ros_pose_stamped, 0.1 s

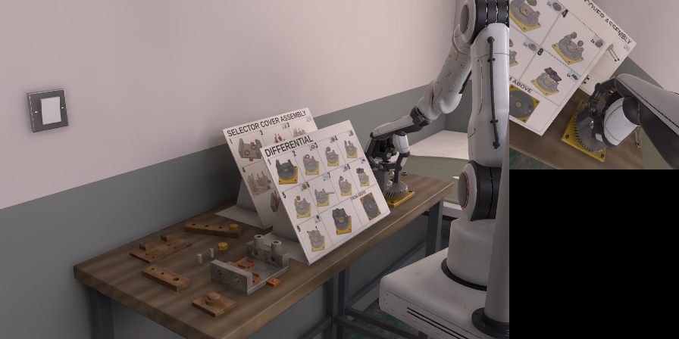R 573 -290 961, 8 2 -100, 97 24 8, 0, tips 12 55 155, 35 76 157, 9 63 103, -13 58 92, -30 57 83. Base. Camera -458 970 1457, 77 -57 -29, -60 -80 -2
pose: {position: {x: 0.5729, y: -0.2900, z: 0.9609}, orientation: {x: 0.617, y: 0.786, z: 0.031, w: 0.026}}
gripper: {position: 0.0000}
thumb: {thumb_x: 0.0125, thumb_y: 0.0555, thumb_z: 0.1552}
index: {index_x: 0.0352, index_y: 0.0756, index_z: 0.1566}
middle: {middle_x: 0.0093, middle_y: 0.0630, middle_z: 0.1034}
ring: {ring_x: -0.0135, ring_y: 0.0581, ring_z: 0.0924}
little: {little_x: -0.0301, little_y: 0.0571, little_z: 0.0828}
base: {forward: 0.0000, left: 0.0000, turn_left: 0.000}

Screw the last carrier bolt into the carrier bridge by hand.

pose: {position: {x: 0.5734, y: -0.2896, z: 0.9599}, orientation: {x: 0.617, y: 0.786, z: 0.031, w: 0.026}}
thumb: {thumb_x: 0.0215, thumb_y: 0.0575, thumb_z: 0.1532}
index: {index_x: 0.0302, index_y: 0.0736, index_z: 0.1546}
middle: {middle_x: 0.0093, middle_y: 0.0630, middle_z: 0.1030}
ring: {ring_x: -0.0135, ring_y: 0.0581, ring_z: 0.0916}
little: {little_x: -0.0298, little_y: 0.0572, little_z: 0.0824}
base: {forward: 0.0001, left: 0.0000, turn_left: 0.000}
